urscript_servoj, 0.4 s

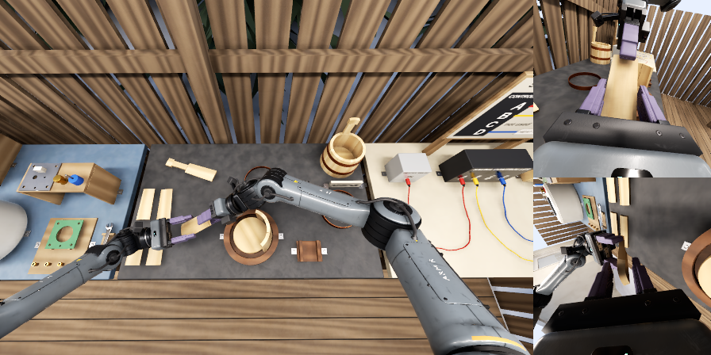R joints 54 9 -86 78 -42 7 -51, 376 202 1004, -22 78 -58, 15 -56 -81, 36. L joints 13 63 -67 81 3 63 -144, 360 264 970, 26 -96 -5, -96 -26 0, 55. Torso joints 675. Base. Head 0 66. Camera 219 0 1705, 41 0 -91, 0 -100 0
servoj([0.9382, 0.1648, -1.4964, 1.3644, -0.7261, 0.1202, -0.8962]) # right
rq_move(159) # right
servoj([0.2352, 1.0999, -1.1771, 1.4209, 0.0520, 1.0944, -2.5119]) # left
rq_move(107) # left
set_torso([0.675])
set_base([0.000, 0.000, 0.0000])
set_head([-0.0007, 1.1521])

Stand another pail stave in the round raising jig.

servoj([0.9325, 0.1603, -1.4974, 1.3559, -0.7168, 0.1248, -0.9042]) # right
rq_move(255) # right
rq_move(133) # left
